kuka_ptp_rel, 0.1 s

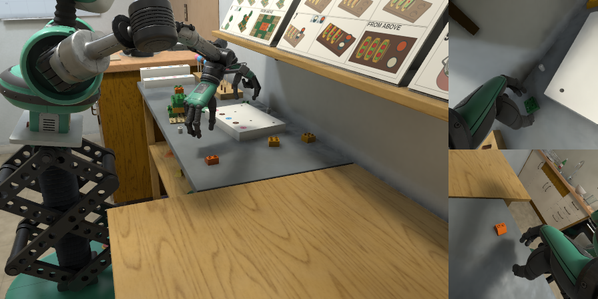R joints 134 41 -131 104 -62 104 15, 422 -253 885, 0 -1 -100, -82 -58 0, 52, tips 15 13 124, 24 80 125, 6 80 125, -10 41 66, -22 39 59. L joints 93 31 -81 71 69 -57 22, 696 108 864, 0 -1 -100, -93 36 0, 52, tips 15 -13 125, 24 -81 126, 6 -80 126, -10 -40 66, -21 -39 59. Torso joints 177. Base. Camera 162 -1233 1267, 29 87 -40, 95 -32 -1

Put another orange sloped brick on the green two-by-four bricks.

R: PTP_REL {A1 0.05, A2 2.74, A3 -1.11, A4 -1.34, A5 0.51, A6 -0.10, A7 2.39}
R: GRIP(52.4)
L: GRIP(52.2)
